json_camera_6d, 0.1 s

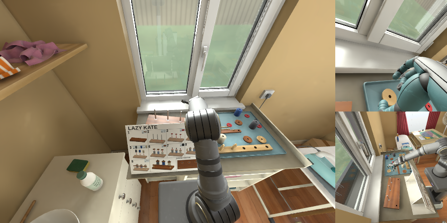R 196 -14 821, -10 54 83, 67 -58 46, 28, tips 13 11 92, 13 68 93, 5 36 61. Base. Camera 716, 0 -72 -69
{"arm": {"position": [0.196, -0.014, 0.821], "rotation": [-0.738, -0.603, 0.303, 0.667, -0.583, 0.464], "gripper": 0.028, "thumb": [0.013, 0.011, 0.092], "index": [0.013, 0.068, 0.093], "middle": [0.005, 0.036, 0.061]}, "base": [0.000, 0.000, 0.000]}

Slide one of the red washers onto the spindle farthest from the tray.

{"arm": {"position": [0.267, -0.001, 0.826], "rotation": [-0.609, -0.715, 0.343, 0.788, -0.495, 0.366], "gripper": 0.029, "thumb": [0.013, 0.009, 0.091], "index": [0.013, 0.070, 0.091], "middle": [0.005, 0.036, 0.062]}, "base": [0.000, 0.000, 0.000]}
